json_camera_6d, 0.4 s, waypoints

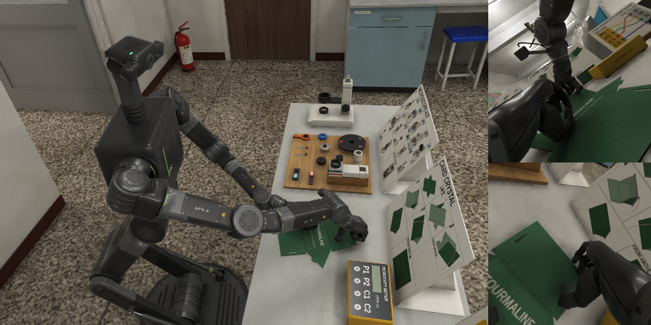R 370 270 1380, -2 80 60, 95 -18 27, 28, tips 16 17 107, 16 77 108, 6 43 74, -10 40 66, -21 39 60. L 256 243 1422, 70 70 10, -52 41 75, 0, tips 17 -42 104, 20 -53 107, 7 -43 68, -10 -41 60, -22 -40 55. Base. Camera 1119, -9 -77 -63
{"right": {"position": [0.370, 0.270, 1.380], "rotation": [-0.323, -0.571, 0.755, 0.946, -0.177, 0.271], "gripper": 0.028, "thumb": [0.016, 0.017, 0.107], "index": [0.016, 0.077, 0.108], "middle": [0.006, 0.043, 0.074], "ring": [-0.010, 0.040, 0.066], "little": [-0.021, 0.039, 0.060]}, "left": {"position": [0.256, 0.243, 1.422], "rotation": [-0.487, 0.581, -0.652, -0.518, 0.409, 0.751], "gripper": 0.000, "thumb": [0.017, -0.042, 0.104], "index": [0.020, -0.053, 0.107], "middle": [0.007, -0.043, 0.068], "ring": [-0.010, -0.041, 0.060], "little": [-0.022, -0.040, 0.055]}, "base": [0.000, 0.000, 0.000]}

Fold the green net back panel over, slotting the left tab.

{"right": {"position": [0.345, 0.259, 1.368], "rotation": [-0.239, -0.594, 0.768, 0.971, -0.126, 0.205], "gripper": 0.024, "thumb": [0.016, 0.020, 0.106], "index": [0.016, 0.074, 0.108], "middle": [0.006, 0.044, 0.074], "ring": [-0.010, 0.040, 0.066], "little": [-0.021, 0.039, 0.059]}, "left": {"position": [0.256, 0.246, 1.425], "rotation": [-0.486, 0.583, -0.651, -0.515, 0.411, 0.752], "gripper": 0.000, "thumb": [0.017, -0.039, 0.105], "index": [0.020, -0.051, 0.107], "middle": [0.007, -0.043, 0.068], "ring": [-0.010, -0.042, 0.061], "little": [-0.021, -0.040, 0.055]}, "base": [0.000, 0.000, 0.000]}
